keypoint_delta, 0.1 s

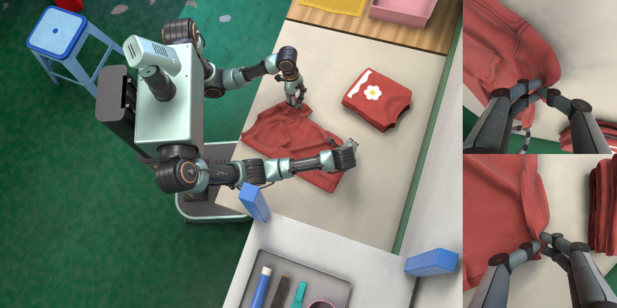R 171 1658 515, 13 91 40, 66 -38 64, 0, tips 0 -6 142, 12 7 145, -12 7 145. L 1 1640 710, 14 93 -34, 60 19 77, 0, tips 0 6 142, 12 -5 144, -12 -5 144. Base. Camera 1695, -15 94 30, 99 16 0

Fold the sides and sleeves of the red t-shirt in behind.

R493502487509493516508490515t500517490i500486493m500486493 L495494496500497492500496492t500484491i500512494m500514493 B500500500
